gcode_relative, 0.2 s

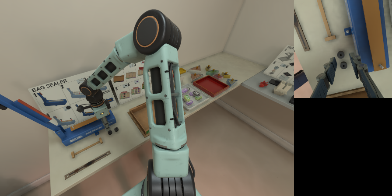R 462 72 87, 1 0 -100, 100 1 1, 38. Base. Camera -10 90 673, 62 -39 -68, -54 -84 0

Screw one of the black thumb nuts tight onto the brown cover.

G91 G1 X-4.5 Y-2.1 Z-23.3
